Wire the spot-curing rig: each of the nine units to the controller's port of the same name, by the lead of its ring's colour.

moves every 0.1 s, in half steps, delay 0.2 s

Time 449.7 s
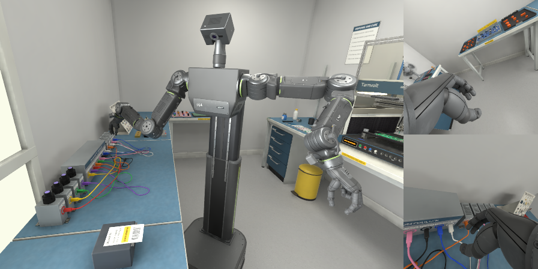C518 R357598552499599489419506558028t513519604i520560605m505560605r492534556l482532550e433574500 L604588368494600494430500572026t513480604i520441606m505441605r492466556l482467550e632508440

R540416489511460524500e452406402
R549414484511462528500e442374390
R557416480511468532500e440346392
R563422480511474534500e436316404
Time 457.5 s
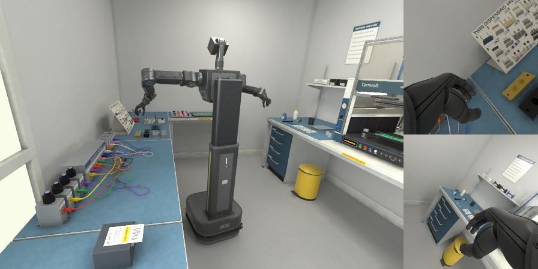C518 R655571719517595525575471559028t513519604i520560605m505560605r492534556l482532550e572526731 L371588650499600508600500507026t513480604i520441606m505441605r492466556l482467550e410509583

L523484591492538498500
L530482603492544496500
L540484611492548494500e482534561
L546484614494552494500e486540563
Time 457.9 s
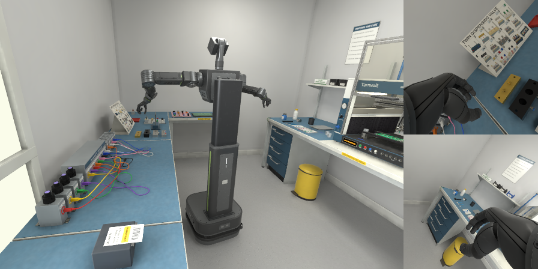C518 R655571719517595525575471559028t513519604i520560605m505560605r492534556l482532550e572526731 L373586661501600505600500492026t513480604i520441606m505441605r492466556l482467550e408512588

L554486612496554492500e490550560
L558488606498554488500e498578552
L557492594501554484500e508596542
L553496576503552482500e517610531
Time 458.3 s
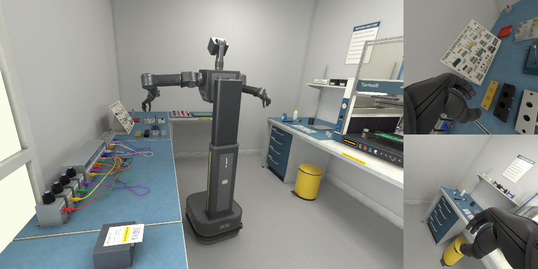C518 R655571719517595525575471559028t513519604i520560605m505560605r492534556l482532550e572526731 L379584678504600500594496466026t513480604i520441606m505441605r492466556l482467550e405517597

L540500555507548480500e527612521
L527502537513540482500e536616511
L511504520523528481500e548618498
L488508496533510483500e561620482
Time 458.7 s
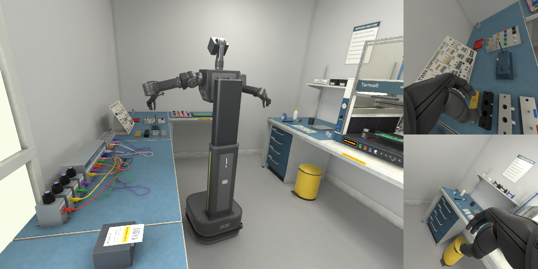C518 R655571719517595525575471559028t513519604i520560605m505560605r492534556l482532550e572526731 L388583692513599497580488441026t513480604i520441606m505441605r492466556l482467550e406532603

L463516465538494487500e575618465
L437528422536480489500e588614449
L417544375530468493500e600604434
L408556325522458497500e609590422
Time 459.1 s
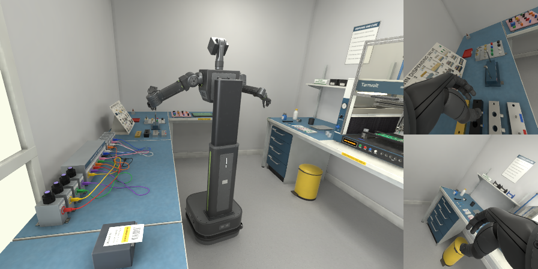C518 R655571719517595525575471559028t513519604i520560605m505560605r492534556l482532550e572526731 L388584695523597509572490431026t513480604i520441606m505441605r492466556l482467550e414550601

L404568275512450502500e617572412
L412570231502444504500e623554403
L427568192492442508500e626536401
L450558164484440511500e626520401
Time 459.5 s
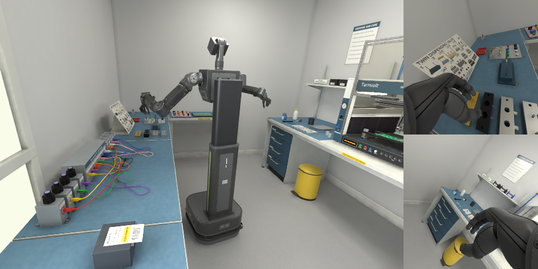C518 R655571719517595525575471559028t513519604i520560605m505560605r492534556l482532550e572526731 L375592673523593528583496444026t513480604i520441606m505441605r492466556l482467550e431565590

L475542147476440513500e627504403
L507522146472444511500e625490407
L542502162472450507500e621478414
L573482193476456503500e619468422
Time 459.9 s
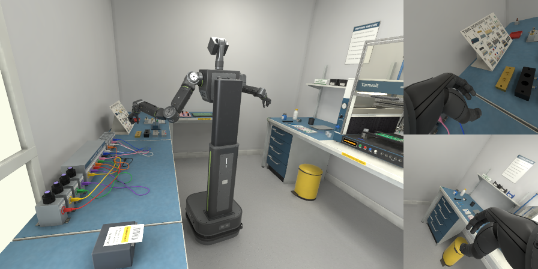C518 R655571719517595525575471559028t513519604i520560605m505560605r492534556l482532550e572526731 L365602625511595529596498472026t513480604i520441606m505441605r492466556l482467550e450570575

L592464230480464501500e614462432
L598452268484470501500e604458444
L591446307486476501500e588458455
L578446345488480500500e571462465
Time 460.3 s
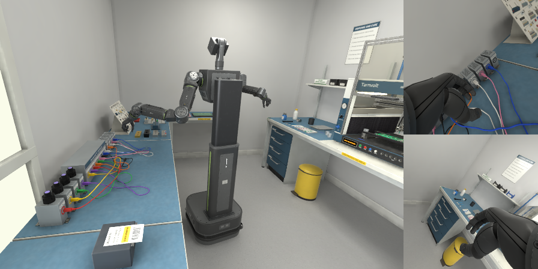C518 R655571719517595525575471559028t513519604i520560605m505560605r492534556l482532550e572526731 L373601575502598518600498497026t513480604i520441606m505441605r492466556l482467550e469566562

L562452386490484502500
L543464424492490502500
L524478457
hold
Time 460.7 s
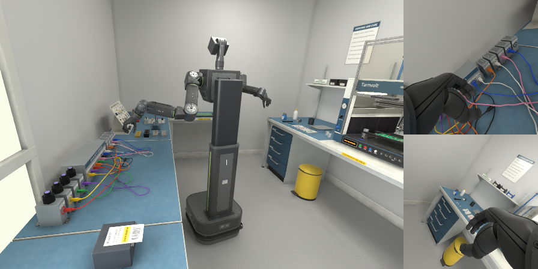C518 R656571719517595525575471559028t513519604i520560605m505560605r492534556l482532550e572525731 L387593547500599511600499509026t513480604i520441606m505441605r492466556l482467550e482560556

L504496494
hold
hold
hold
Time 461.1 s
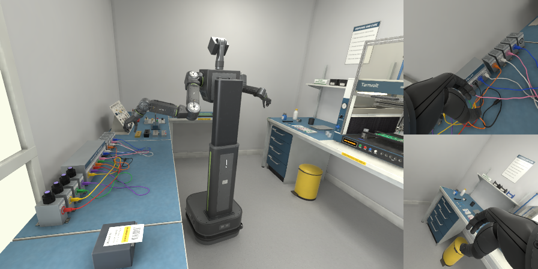C518 R656571719517595525575471559028t513519604i520560605m505560605r492534556l482532550e572525731 L390591542499600509599500511026t513480604i520441606m505441605r492466556l482467550e485558555

hold
hold
L498500502
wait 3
L500502498
L496518494500498500500
L490540488
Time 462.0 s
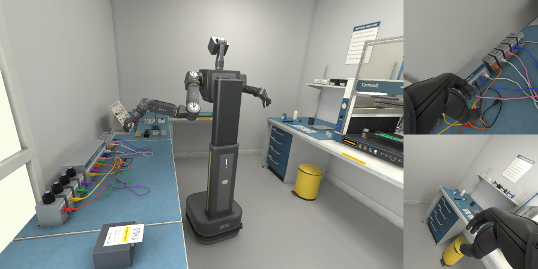C518 R656571719517595525575471559028t513519604i520560605m505560605r492534556l482532550e572525731 L390591542499600509599500511026t513480604i520441606m505441605r492466556l482467550e485558555

L479570483500496500500
L469592479
L463608477498496500500
L459616477498496500500
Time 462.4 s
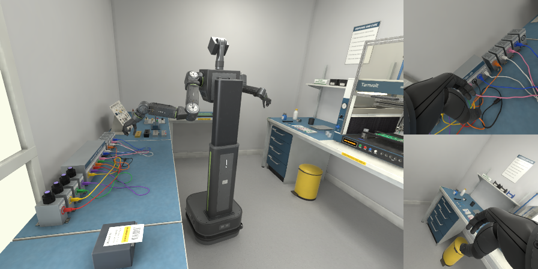C518 R656571719517595525575471559028t513519604i520560605m505560605r492534556l482532550e572525731 L388597540499600509599500512026t513480604i520441606m505441605r492466556l482467550e483559556

L459616477498496500500
L461610479498496500500
L467592483
L476570487
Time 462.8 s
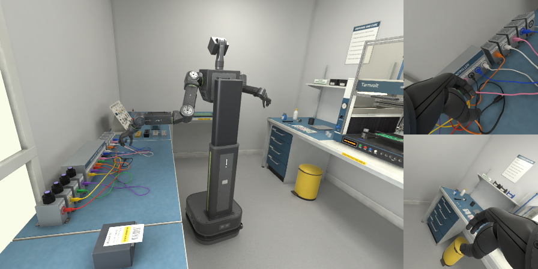C518 R656571719517595525575471559028t513519604i520560605m505560605r492534556l482532550e572525731 L381615537499600509599499514026t513480604i520441606m505441605r492466556l482467550e475563559

L486542493
L494522494
hold
hold
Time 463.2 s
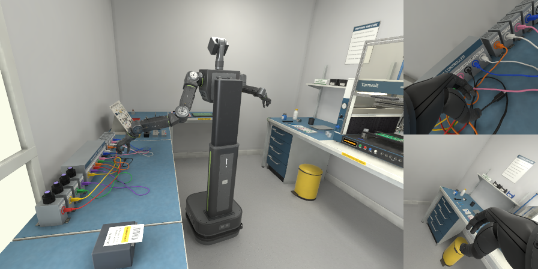C518 R655571719517595525575471559028t513519604i520560605m505560605r492534556l482532550e572525731 L378625535499600509599499515026t513480604i520441606m505441605r492466556l482467550e467565562

hold
L500500500
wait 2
L499518516t500497499i500503499m500502499
L497536532t501489497i500507498m500506498r500500498l500500498
L497552538t500496499i500503499m500502499r499500500l500500499
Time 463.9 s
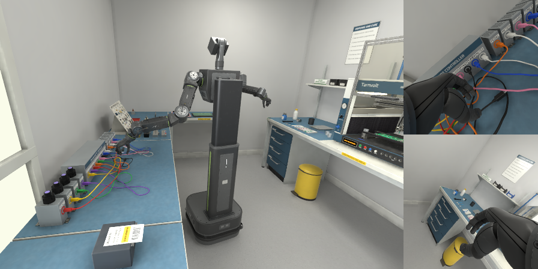C518 R655571719517595525575471559028t513519604i520560605m505560605r492534556l482532550e572525731 L377626535499600509599500515026t513480604i520441606m505441605r492466556l482467550e466565563

L497556536502500500500t501489498i499506499m500505499r500500499l500500499
L497554524t499505502i500497501m500498501r500500501l500500501
L497548516t500497500i500501500m500502500r500499500l501500500
L492536512t499507502i501496501m500497502r500500501l500500501
